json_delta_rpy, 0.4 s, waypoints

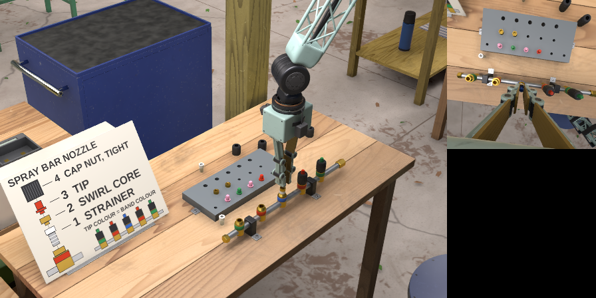R 769 191 134, 0 0 -100, -69 -72 0, 11. Base. Camera 890 1667 1248, 3 -82 -57, -100 -4 0

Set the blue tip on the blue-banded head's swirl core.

{"arm": {"position": {"x": -0.2, "y": 0.0, "z": -10.7}, "rotation": {"roll": 0.0, "pitch": -0.2, "yaw": 0.0}, "grip": 0.05}, "base": {"forward": 0.2, "left": 0.2, "turn_left": 0.0}}
